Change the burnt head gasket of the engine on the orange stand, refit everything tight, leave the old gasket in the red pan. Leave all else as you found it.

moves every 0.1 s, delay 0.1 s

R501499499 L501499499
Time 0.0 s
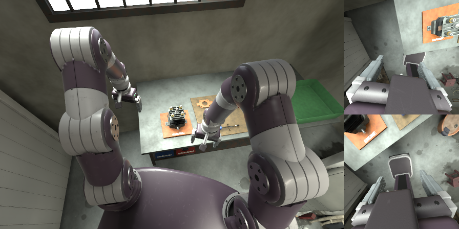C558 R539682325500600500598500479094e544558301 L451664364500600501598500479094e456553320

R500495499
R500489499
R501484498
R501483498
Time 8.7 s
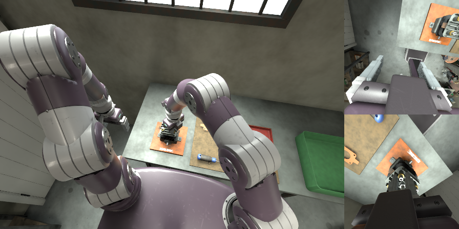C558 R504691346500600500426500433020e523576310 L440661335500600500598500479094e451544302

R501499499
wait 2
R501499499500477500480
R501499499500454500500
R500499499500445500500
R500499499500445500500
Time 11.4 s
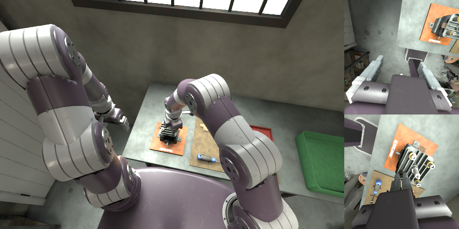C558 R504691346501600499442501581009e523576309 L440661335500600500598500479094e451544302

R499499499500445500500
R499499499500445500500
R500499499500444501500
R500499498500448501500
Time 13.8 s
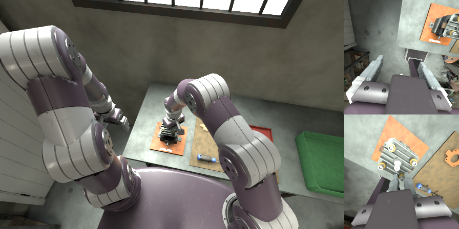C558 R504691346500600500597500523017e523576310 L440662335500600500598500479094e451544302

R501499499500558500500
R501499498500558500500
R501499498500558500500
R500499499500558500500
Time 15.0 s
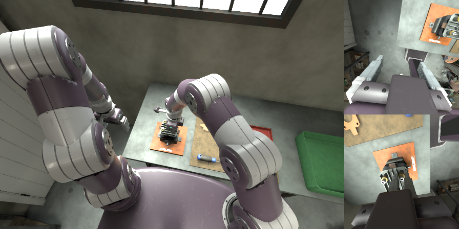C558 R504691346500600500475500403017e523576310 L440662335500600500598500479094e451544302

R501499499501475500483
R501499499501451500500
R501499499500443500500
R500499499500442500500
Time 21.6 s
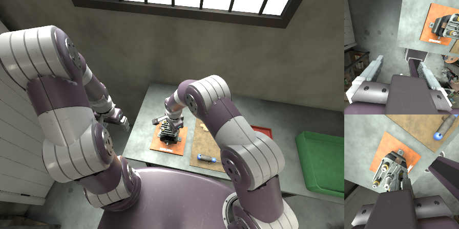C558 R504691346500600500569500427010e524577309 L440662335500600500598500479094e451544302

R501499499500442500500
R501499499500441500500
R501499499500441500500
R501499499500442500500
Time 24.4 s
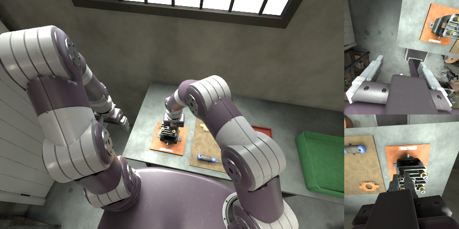C558 R504691346500600500404500529017e524577309 L440662335500600500598500479094e451544302

R500499499500558500500
R501499499500558500500
R501499499500558500500
R501499499500559500500
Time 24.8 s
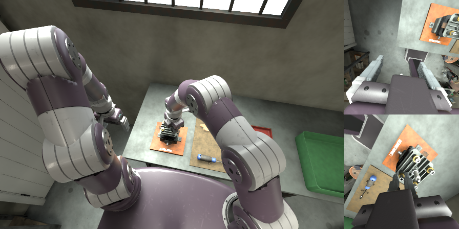C558 R504691346500600500460500592017e524577309 L440662335500600500598500479094e451544302

R501499499500559500500
R501500499500558500500
R500500498500558500500
R500499498500558500500
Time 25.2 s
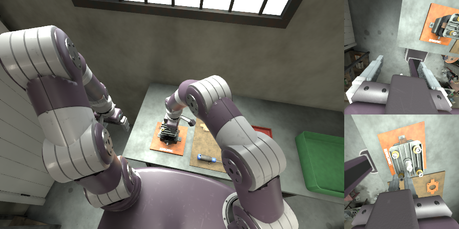C558 R504691346500600500545500589017e524577309 L440662335500600500598500479094e451544302

R501499499500558500500
R501499499500558500500
R501499499500558500500
R501499499500558501500
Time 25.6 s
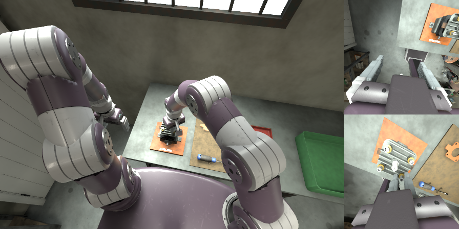C558 R504691346500600500597500523017e524577309 L440662335500600500598500479094e451544302

R501499499500558501500
R501499499500558500500
R500499499500558500500
R500499498500558500500
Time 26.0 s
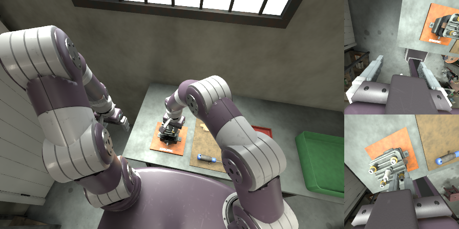C558 R504691346500600500580500441017e524577309 L440662335500600500598500479094e451544302

R501499498500558500500
R501499499500558500500
R501500499501559500500
R501500499501554500500
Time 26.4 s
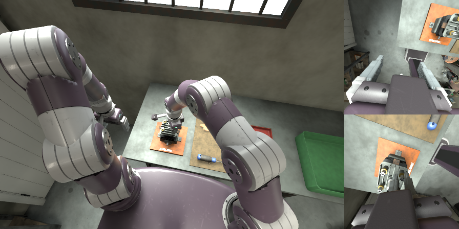C558 R504691346501600500505500400017e524577309 L440662335500600500598500479094e451544302

R501499499500533501500
R501499499500512501500
hold
hold
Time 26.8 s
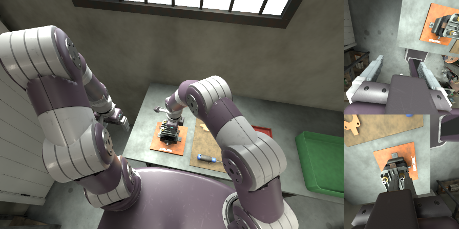C558 R504691346500600500476500403017e524577309 L440662335500600500598500479094e451544302

R501499499500476500483
R501499499500452500500
R500499500501442500500
R500499500501441500500
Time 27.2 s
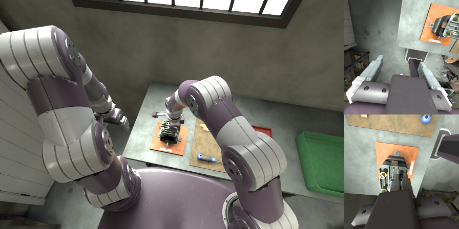C558 R504691346500600500531500405009e524577309 L440662335500600500598500479094e451544302

R500499500500441500500
R501499500500442500500
R501499500501442500500
R501499500501443500500e498497503 Le500500499
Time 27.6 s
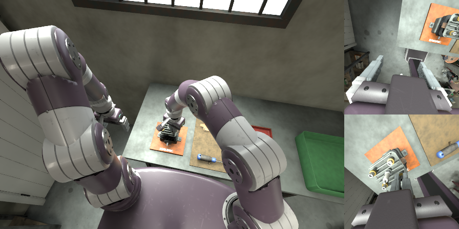C558 R504691346500600500593500463009e524577309 L440662335500600500598500479094e451544302

R501498500500442500500
R501498499500442500500
R501498499501442500500
R501498499501442500500
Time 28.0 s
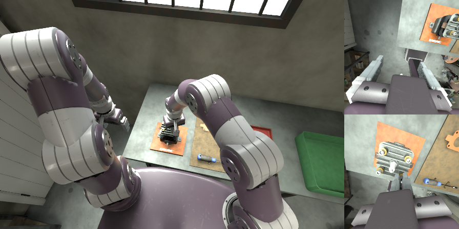C558 R504691346500600500583501556009e524577309 L440662335500600500598500479094e451544302

R501498500500442500500
R501498500500442500500
R501498500501442500500
R501498500501441500500
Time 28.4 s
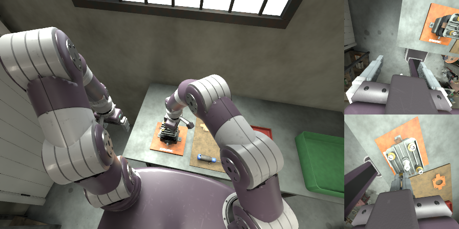C558 R504691346500600499521501598009e524577310 L440662335500600500598500479094e451544302

R501498500501442500500
R501498500501442500500
R501498500501442500500
R501498500501442500500
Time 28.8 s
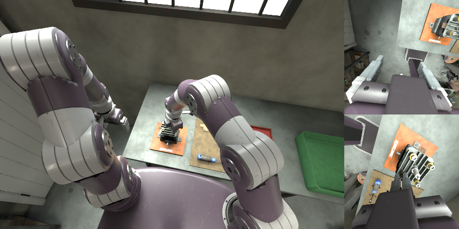C558 R504691346500600499439501579009e524577309 L440662335500600500598500479094e451544302

R501498500500442500500
R501498500500442500500
R501498500501442500500
R501498500501447500500
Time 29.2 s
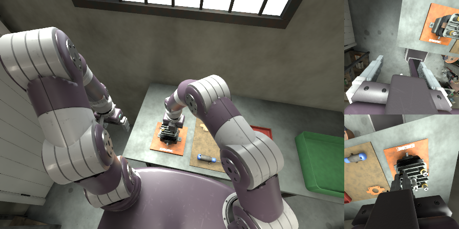C558 R504691346501600500400501503009e524577309 L440662335500600500598500479094e451544302

R501498500500467500500
R501498500500488501500
hold
R501498500501500500500
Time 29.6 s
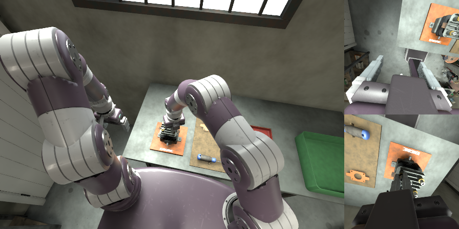C558 R504691346500600500404500473009e524577309 L440662335500600500598500479094e451544302

hold
hold
R501498500500525500510
R501498500500549500508
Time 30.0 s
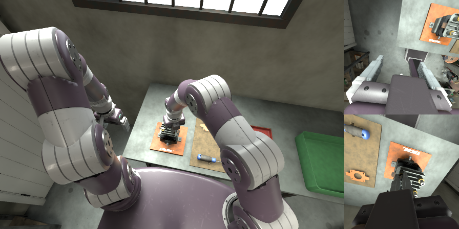C558 R504691346500600500400500497019e524577309 L440662335500600500598500479094e451544302

R501499499500558500500
R500500498500558500500
R500499498500558500500
R501499498500558500500
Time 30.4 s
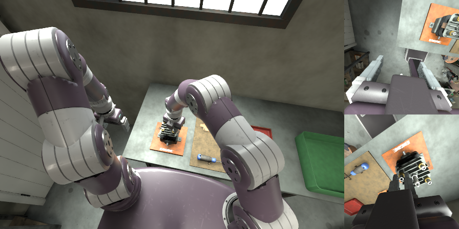C558 R504691346500600500426500567017e524577309 L440662335500600500598500479094e451544302

R501499499500559500500
R501499499500558500500
R501499499500558500500
R501499499500558500500
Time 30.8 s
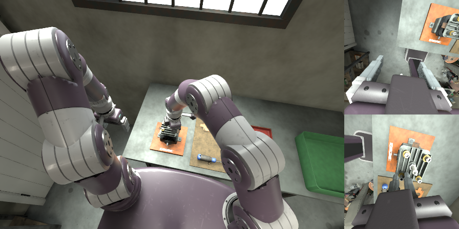C558 R504691346500600500504500600017e524577309 L440662335500600500598500479094e451544302

R500499499500558500500
R500499498500558500500
R501500498500558500500
R501500499500558500500
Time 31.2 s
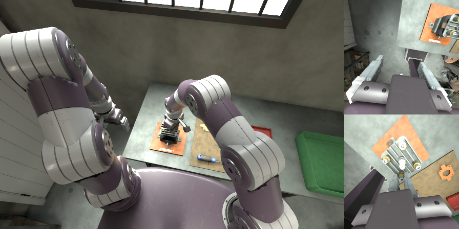C558 R504691346500600500579500561017e524577309 L440662335500600500598500479094e451544302

R501499499500558501500
R501499499500559501500
R501499499500558500500
R500499499500558500500
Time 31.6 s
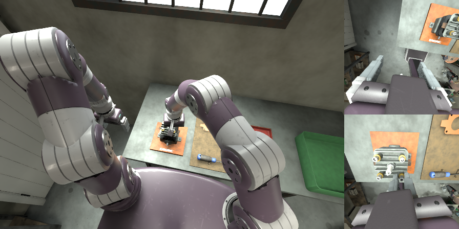C558 R504691346500600500598500479017e524577309 L440662335500600500598500479094e451544302

R500499499500558501500
R501499498500558501500
R501499498500558500500
R501499499500559500500
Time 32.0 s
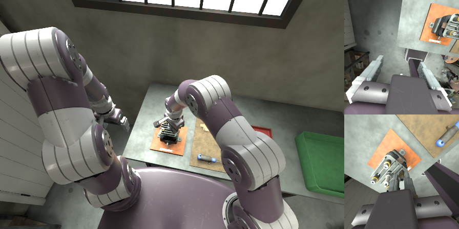C558 R504691346500600500547500412017e524577309 L440662335500600500598500479094e451544302

R500499499500558500500
R501499499500554500500
R501499499500534500500
R501499499501512500500
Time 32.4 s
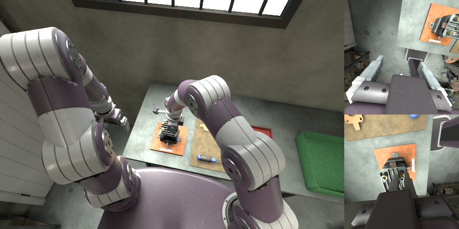C558 R504691346500600500476500403017e524577309 L440662335500600500598500479094e451544302

hold
R500499499500500500500
hold
R501499499
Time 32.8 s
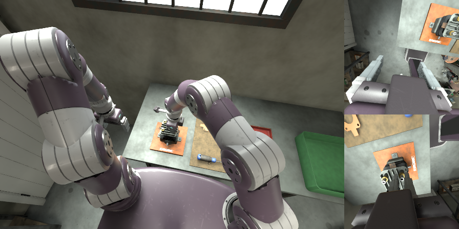C558 R504691346500600500474500403017e524577309 L440662335500600500598500479094e451544302

R501499499500496500483
R501499499500475500500
R501499498500453500500
R501499499500444500500
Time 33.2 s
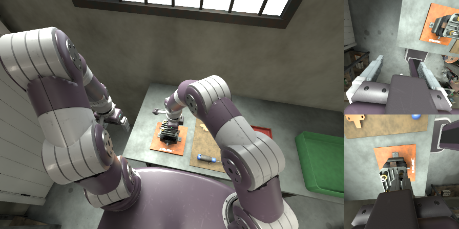C558 R504691346500600500520500402009e524577309 L440662335500600500598500479094e451544302

R501499499500442500500
R501499499500441500500
R501499499500441500500
R501499499500442501500
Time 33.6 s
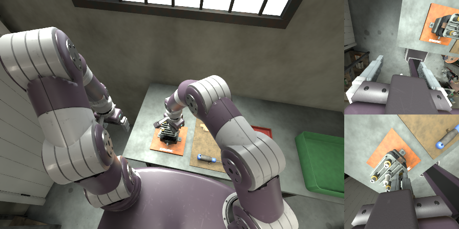C558 R504691346500600500583500444009e524577309 L440662335500600500598500479094e451544302

R501499499500442500500
R501499499500442500500
R501499499500442500500
R500499499500442500500
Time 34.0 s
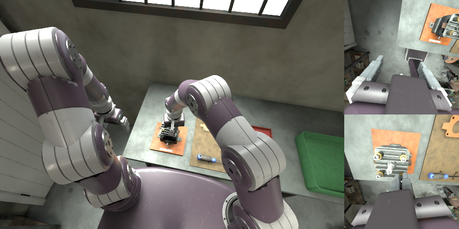C558 R504691346500600500596500527009e524577309 L440662335500600500598500479094e451544302

R500499499500441500500
R500499499500441500500
R500499499500442500500
R500499499501442500500
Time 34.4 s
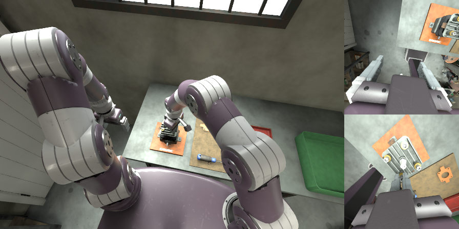C558 R504691346500600499541501591009e524577309 L440662335500600500598500479094e451544302

R500499499501442500500
R500499499500441500500
R500499499500442500500
R500499499500442500500
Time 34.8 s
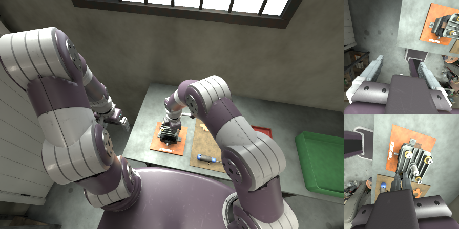C558 R504691346500600500456501590009e523577309 L440662335500600500598500479094e451544302

R501499499500441500500
R501499499500442501500
R501498499500442501500
R501497499501442500500
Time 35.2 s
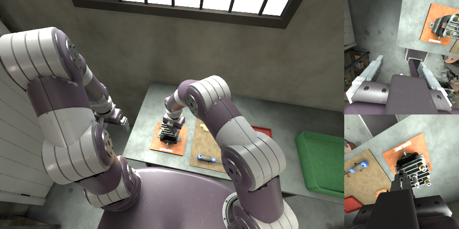C558 R504691346500600499403500524009e524577309 L440662335500600500598500479094e451544302

R501497499501446500500
R501498499500466500500
R501499498500488500500
R501499498500498500500
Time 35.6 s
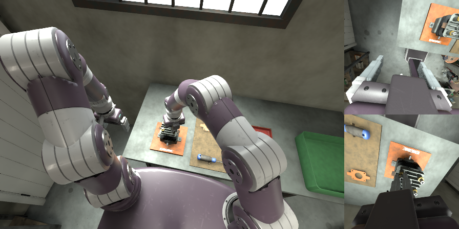C558 R504690346500600500404500472009e524576308 L440662335500600500598500479094e451544302

hold
R501498499
R501490499500504500500
R505483499500510501500
R519486499500527501500
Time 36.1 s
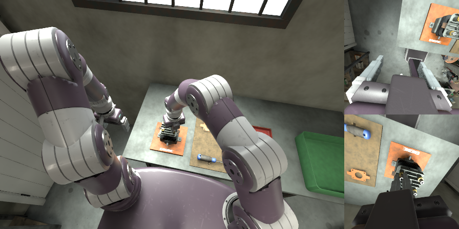C558 R505686346500600500402500479009e525573307 L440662335500600500598500479094e451544301

R533495498500545500500
R539501498500554500500
R538505498500555500500
R535510498499555499500
